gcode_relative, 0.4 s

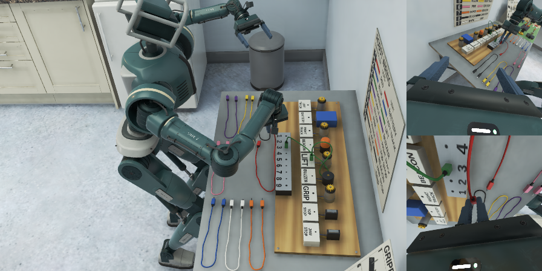R 450 -58 96, -3 31 -95, -94 -33 -8, 12. L 391 377 225, 53 -76 -39, -82 -57 1, 110. Base. Camera 474 -1379 1293, -16 72 -67, 99 12 -11

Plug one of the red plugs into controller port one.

T1 G91 G1 X12.9 Y7.5 Z35.9 A-16.6 B-4.6 C19.9 S0.0
